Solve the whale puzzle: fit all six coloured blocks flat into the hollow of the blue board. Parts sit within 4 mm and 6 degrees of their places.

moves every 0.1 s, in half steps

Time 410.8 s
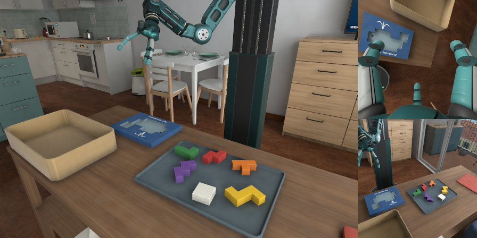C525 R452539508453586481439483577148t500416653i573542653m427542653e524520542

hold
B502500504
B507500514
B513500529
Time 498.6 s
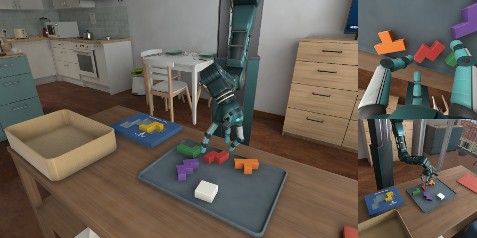C525 R536602418500600500429500571075t500482652i573542653m470517652e554562487

hold
hold
hold
R500508500
R500518498
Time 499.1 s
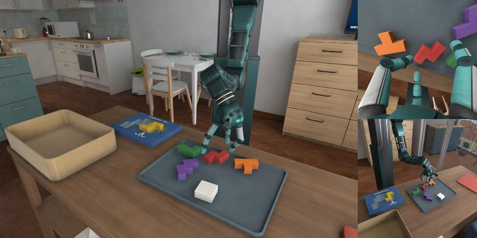C525 R537603418500600500429500571075t500482652i573542653m470517652e555562487

R500526498
R500530500
R500528500
R500522500
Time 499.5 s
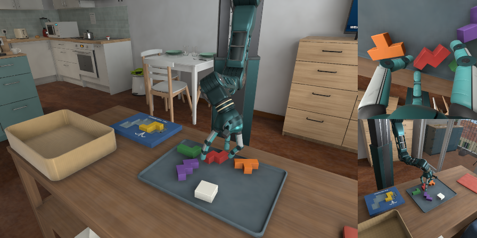C525 R537609418500600500429500571075t500482652i573542653m470517652e555562488

R500514500
R500508500
R500504500
hold
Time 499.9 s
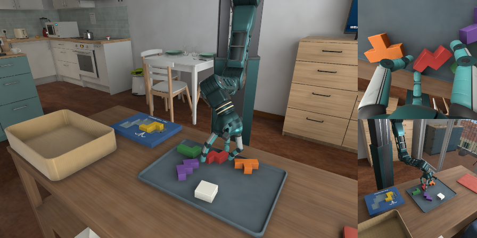C525 R537611418500600500429500571075t500482652i573542653m470517652e555562488

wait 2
Rt500508500i497498499m508495500
hold
Ri497498499
Ri494497500
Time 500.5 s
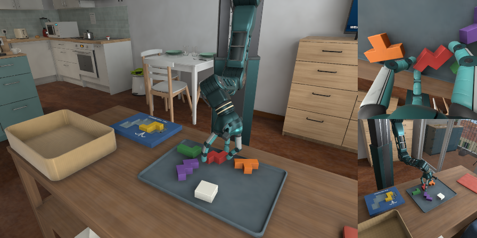C525 R537611418500600500429500571062t500489652i569540652m477514653e555562488

Ri493496500
Ri493496500
Ri491495500m502499500
Ri488493501m503498499
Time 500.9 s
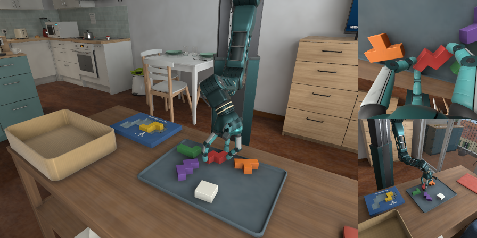C525 R537611418500600500429500571059t500490652i565538651m476514653e555562488

Ri485491502m505497499
Ri483490502m507496498
Ri482489503m509495497
Rm512493495
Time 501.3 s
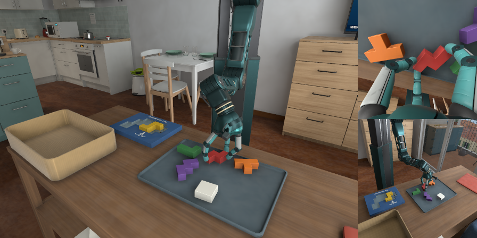C525 R536611418500600500429500571058t500490652i563536651m475514654e555562488

R500500500
R500492500e498490498
R500476500e498476498
R500460500500500500500e498462498
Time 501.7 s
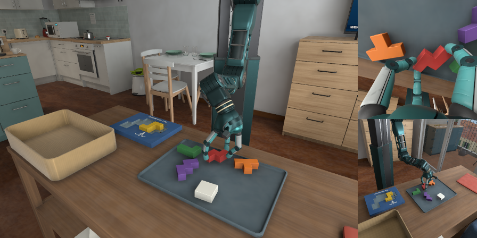C525 R536608418500600500429500571058t500490652i563536652m476514653e555560488

R500450500e498456498
R500444500e498454496
R500452500e498456498
R500458500e500458498
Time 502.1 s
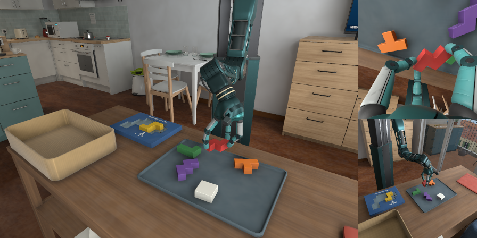C525 R536597418500600500429500571058t500490652i563536652m476514653e555550488

R500460500e500458498
R500458500e500458498
R500460500e500458500
R500466500e500458500
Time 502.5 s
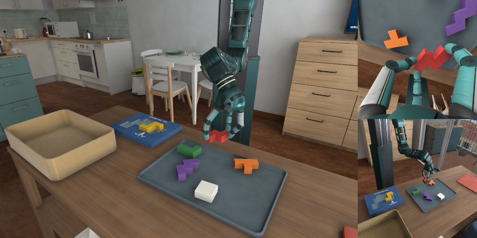C525 R536589418500600500429500571058t500490652i563536652m476514653e555541488

R502478500e500464500
hold
hold
hold
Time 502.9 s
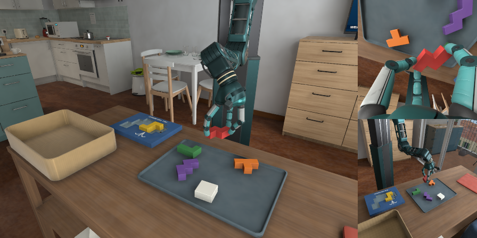C525 R537586418500600500429500571058t500490652i563536652m476514653e555537488

hold
hold
R486500514494498502500
R471504531486496506500
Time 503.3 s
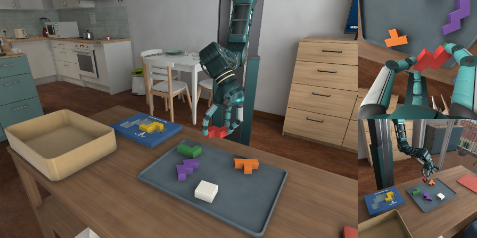C525 R535586419499600497428501570058t500490652i563536652m476514653e555537489

R452508554476494513500
R436510568469494519500
R430512574473494521500
R428514572483494519500
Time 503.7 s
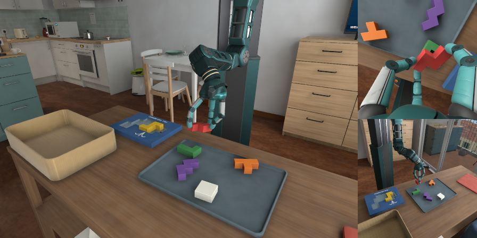C525 R521588433487596477425505566058t500490652i563536652m476514653e560541504

R428514568494494514500
R428516566504494512500
R426516566510496510500
R426514566510496510500
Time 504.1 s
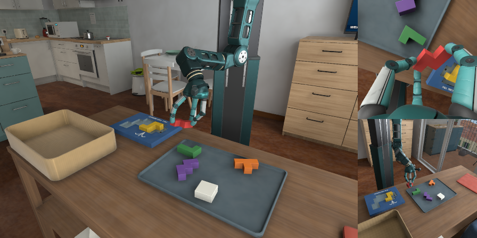C525 R505592448480596478422498563058t500490652i563536652m476514653e559541507

R426516568512496506500
R426518568516494499500
R426522564518494489500
R428528560519494481500
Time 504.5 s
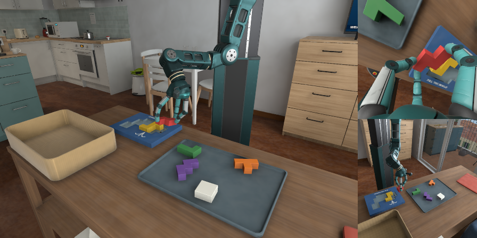C525 R489596462484598487419495559058t500490652i563536652m476514653e548539505

R442526550517496481500
R459518537512496486500
R475510525508498492500
R486506514
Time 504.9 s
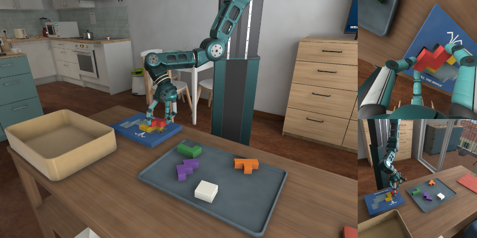C525 R481600470494600495417498556058t500490652i563536652m476514653e533533502

R494502506502500498500
R496502502
hold
hold
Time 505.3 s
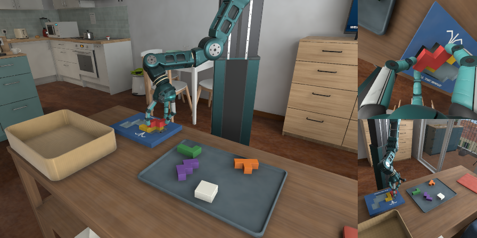C525 R480601470495600495417499556058t500490652i563536652m476514653e531532502

hold
hold
hold
hold
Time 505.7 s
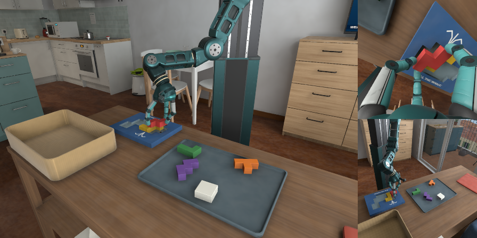C525 R481601470495600495417499556058t500490652i563536652m476514653e531533502

R500502500
R500504500502500500500
R502506500
R502508500
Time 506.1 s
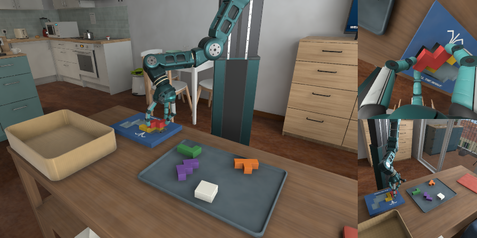C525 R481602470495600496417498556058t500490652i563536652m476514653e531532502

R500510502
R498510502
R498510502
R498510502
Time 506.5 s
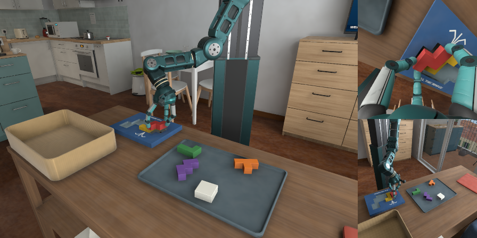C525 R480604471495600496417498556058t500490652i563536652m476514653e531532502

R498508502
R498508500
R500508500
R500506500
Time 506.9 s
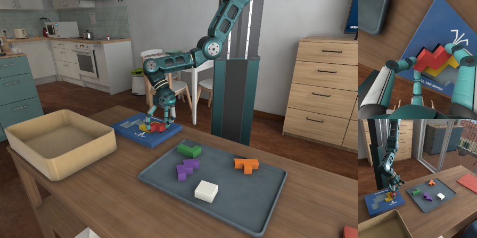C525 R480606471495600496417498556058t500490652i563536652m476514653e530532501

hold
R502502502
hold
R502502502502500500500
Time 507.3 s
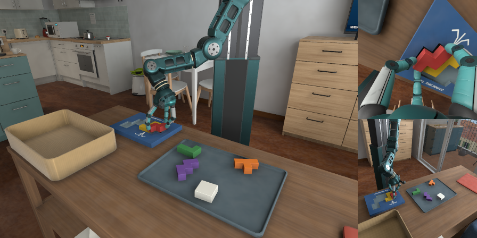C525 R480606471495600496417498556058t500490652i563536652m476514653e530532502

R500502500504500496500
R500504498508500494500
R500504498508500494500
R500506498506500496500
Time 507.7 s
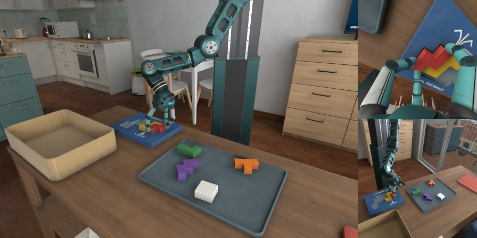C525 R480607471499600501417499556058t500490653i563536652m476514653e527530500

R500506498504500498500
hold
hold
R500500500
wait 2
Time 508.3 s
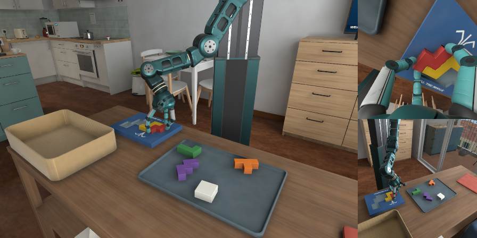C525 R480608471499600502417498556058t500489653i563536652m476514653e526529499

hold
Rt500487499i505503501m492505500
Rt500489497i504502501m487507500
Rt500488499m488507499
Rt500499501i506503500m493504500
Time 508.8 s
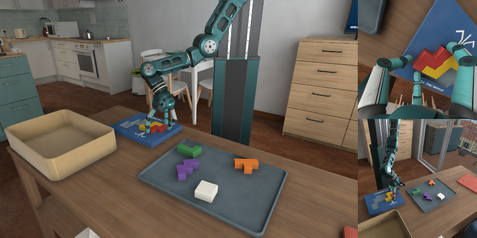C525 R480608471499600502417498556075t500479650i567539653m467519653e526529499

Rt500503502i504502500m502499500
Ri502501499m505497500
Rt500503500i499499500
hold
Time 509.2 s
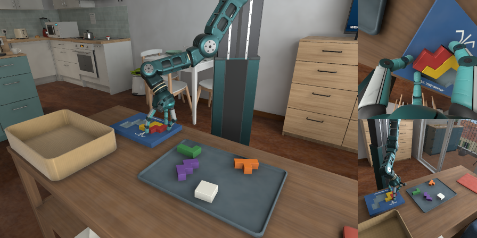C525 R480608471499600502417498556074t500481652i570540652m469518653e526529499

hold
R500492500
R500482500
R500478500
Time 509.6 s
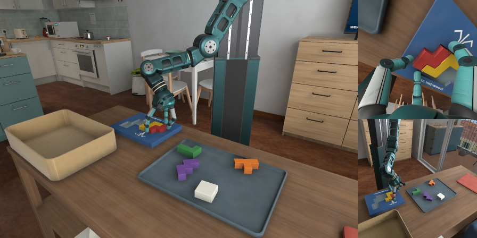C525 R480606471499600502417498556073t500482652i570540653m470518653e526529499

R502478500
R502486500
hold
hold
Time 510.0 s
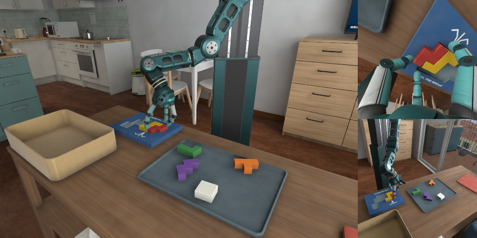C525 R481603471499600502417498556073t500482652i570540653m470518653e527530499

Rt500487500i494497500m489507500
Rt500483500i492495501m484509500
Ri492495501
Ri492495500
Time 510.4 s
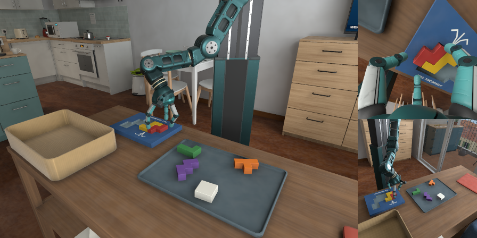C525 R480603471499600502417498556088t500466652i562536654m456526653e527530499

Ri492496500
Ri493496499
hold
hold
hold
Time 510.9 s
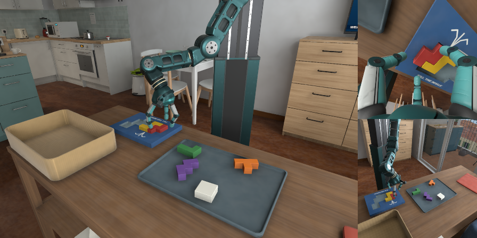C525 R480603471499600502417498556084t500465652i554531653m454527653e527530499

R504494494498504502500
R510486486494510506500
R517478475488520514500
R525470465481528523500
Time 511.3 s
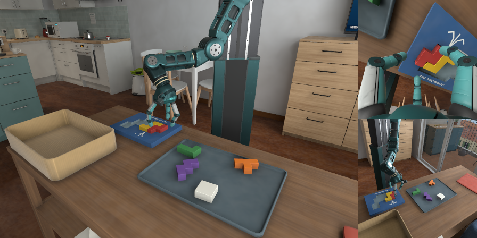C525 R482601467494600498422496563084t500465652i553531653m454527653e534534501

R535468457475534525500
R538470451473538521500
R540478443474544509500
R540486435476550497500
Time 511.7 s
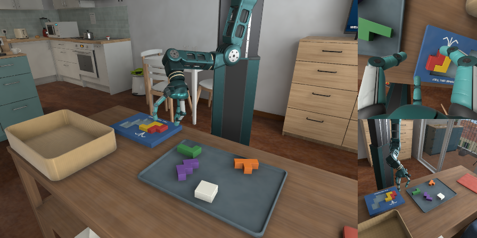C525 R489594457478596484443500582084t500465652i553531653m454527653e553540506

R540494433480550491500
R540500433484550487500
R536506437491546482500
R532514443499542478500
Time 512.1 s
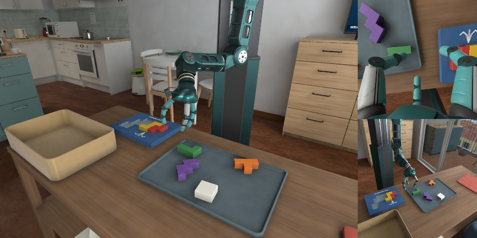C525 R498594442481597482478514596084t500465652i553531653m454527653e559541507

R526522447509538476500
R522528451515534475500
R519526459515528479500
R515522471513522484500
